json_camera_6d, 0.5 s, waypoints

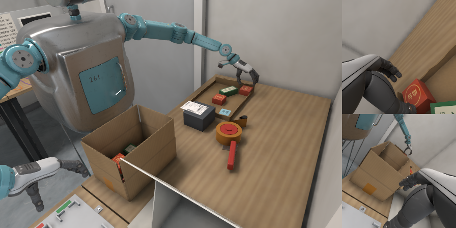R -275 187 534, 17 71 68, 66 -60 46, 96, tips 15 -12 123, 21 106 124, 4 106 125. L 431 -177 1208, 30 79 54, -78 -12 61, 65, tips 15 -7 124, 21 -87 125, 4 -87 125. Base. Camera 645, -6 -82 -57
{"right": {"position": [-0.275, 0.187, 0.534], "rotation": [-0.731, -0.368, 0.575, 0.660, -0.596, 0.457], "gripper": 0.096, "thumb": [0.015, -0.012, 0.123], "index": [0.021, 0.106, 0.124], "middle": [0.004, 0.106, 0.125]}, "left": {"position": [0.431, -0.177, 1.208], "rotation": [-0.548, 0.606, -0.576, -0.779, -0.120, 0.615], "gripper": 0.065, "thumb": [0.015, -0.007, 0.124], "index": [0.021, -0.087, 0.125], "middle": [0.004, -0.087, 0.125]}, "base": [0.000, 0.000, 0.000]}

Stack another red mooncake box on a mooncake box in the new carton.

{"right": {"position": [-0.274, 0.186, 0.534], "rotation": [-0.731, -0.368, 0.575, 0.660, -0.596, 0.457], "gripper": 0.096, "thumb": [0.015, -0.013, 0.123], "index": [0.021, 0.106, 0.124], "middle": [0.004, 0.106, 0.125]}, "left": {"position": [0.435, -0.142, 1.233], "rotation": [-0.558, 0.605, -0.568, -0.771, -0.125, 0.624], "gripper": 0.066, "thumb": [0.015, -0.006, 0.124], "index": [0.021, -0.087, 0.125], "middle": [0.004, -0.087, 0.125]}, "base": [0.000, 0.000, 0.000]}
